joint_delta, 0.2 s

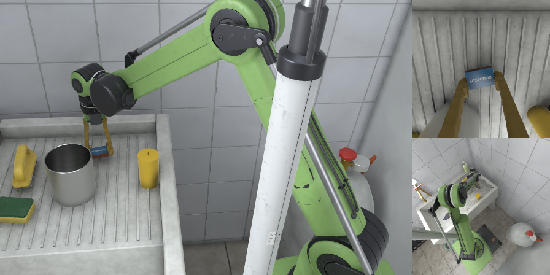R joints -47 37 128 0 90 35, 569 555 860, -1 0 -100, 21 -98 0, 51. Torso joints 184. Camera -450 401 1714, 77 -14 -62, -13 -99 5

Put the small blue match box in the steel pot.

R499467453500499501489
